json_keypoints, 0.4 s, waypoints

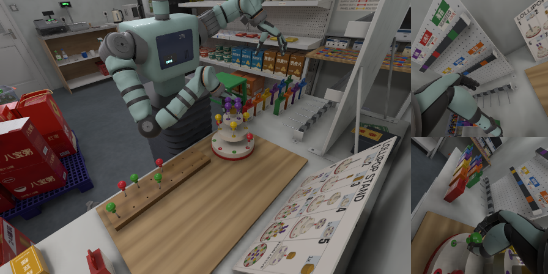R 357 49 130, 14 -8 -99, 55 84 1, 20, tips 13 23 104, 18 56 105, 3 55 105. L 420 202 357, 0 0 -100, -87 -50 0, 81, tips 13 10 103, 18 -89 104, 3 -90 105. Base. Camera 838 -525 577, -60 52 -61, 69 72 -7
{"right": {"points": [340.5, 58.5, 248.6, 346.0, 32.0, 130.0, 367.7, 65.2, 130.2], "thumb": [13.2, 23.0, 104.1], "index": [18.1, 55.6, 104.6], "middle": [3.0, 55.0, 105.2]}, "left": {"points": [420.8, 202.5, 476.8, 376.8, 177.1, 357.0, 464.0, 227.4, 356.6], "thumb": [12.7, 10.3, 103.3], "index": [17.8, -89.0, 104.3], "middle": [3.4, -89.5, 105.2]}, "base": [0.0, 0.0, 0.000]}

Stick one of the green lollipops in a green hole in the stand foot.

{"right": {"points": [340.0, 58.0, 238.4, 350.0, 38.2, 119.9, 363.2, 58.5, 120.1], "thumb": [13.2, 30.2, 102.2], "index": [17.9, 52.2, 103.7], "middle": [3.2, 51.8, 104.1]}, "left": {"points": [420.6, 202.7, 476.9, 376.6, 177.4, 357.0, 463.7, 227.7, 356.7]}, "base": [-0.1, -0.2, 0.001]}
